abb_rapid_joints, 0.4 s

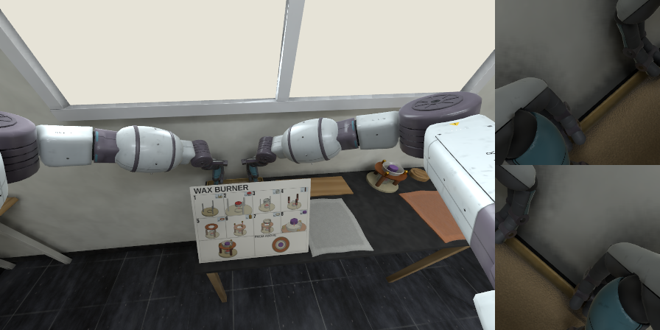R joints 107 33 -119 93 64 -45 64, 741 -88 58, -20 0 -98, 96 20 -20, 25, tips 21 35 153, 30 80 155, 6 81 154. L joints 107 34 -119 94 64 -46 65, 738 91 59, -20 1 -98, -96 19 20, 25, tips 21 -36 153, 30 -80 155, 6 -81 154. Torso joints 529. Base. Head -5 42. Camera 161 -7 691, 74 -6 -67, -9 -100 0
T_ROB_R: MoveAbsJ [106.6,33.3,-119.3,93.2,64.1,-45.0,64.4], vmax, fine, tool0;
T_ROB_R: g_MoveTo 25.0;
T_ROB_R: Set_thumb [21.4,35.2,153.5];
T_ROB_R: Set_index [29.8,80.4,154.5];
T_ROB_R: Set_middle [6.0,80.8,154.3];
T_ROB_L: MoveAbsJ [106.8,33.6,-119.4,93.7,63.9,-45.7,65.1], vmax, fine, tool0;
T_ROB_L: g_MoveTo 24.5;
T_ROB_L: Set_thumb [21.5,-35.6,153.5];
T_ROB_L: Set_index [29.8,-80.3,154.7];
T_ROB_L: Set_middle [5.9,-80.7,154.2];
Set_torso [528.7];
Set_base [0.0,0.0,0.0];
Set_head [-5.0,42.0];

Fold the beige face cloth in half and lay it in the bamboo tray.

T_ROB_R: MoveAbsJ [110.0,35.5,-119.3,98.7,63.6,-47.5,66.7], vmax, fine, tool0;
T_ROB_R: g_MoveTo 25.4;
T_ROB_R: Set_thumb [21.6,35.3,153.5];
T_ROB_R: Set_index [29.8,80.9,154.7];
T_ROB_L: MoveAbsJ [110.2,35.9,-119.6,99.9,61.6,-47.8,68.8], vmax, fine, tool0;
T_ROB_L: g_MoveTo 24.3;
T_ROB_L: Set_thumb [21.4,-35.8,153.5];
T_ROB_L: Set_index [29.9,-80.1,154.7];
T_ROB_L: Set_middle [5.9,-80.8,154.2];
Set_torso [530.5];
Set_base [0.0,-0.1,0.0];
